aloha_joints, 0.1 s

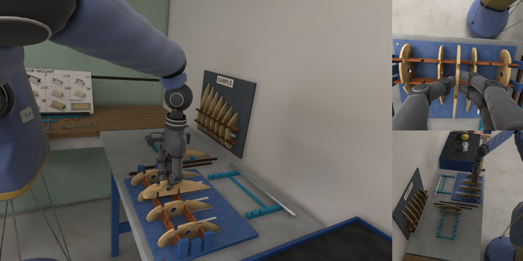R joints 135 53 -127 127 -74 22 59, 594 -317 110, -1 4 -100, -16 99 4, 0, tips 0 -13 176, 15 10 177, -15 9 178. Torso joints 575. Base. Camera 439 -945 497, 32 89 -32, 95 -30 11
[2.357, 0.933, -2.210, 2.222, -1.293, 0.385, 1.037, 0.00, 0.000, -0.013, 0.176, 0.015, 0.010, 0.177, -0.015, 0.009, 0.178, 0.575, 0.000, 0.000, 0.000]

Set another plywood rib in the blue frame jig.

[2.355, 0.939, -2.209, 2.228, -1.288, 0.375, 1.032, 0.00, 0.000, 0.008, 0.165, 0.015, -0.006, 0.171, -0.015, -0.009, 0.169, 0.575, 0.000, 0.000, 0.000]
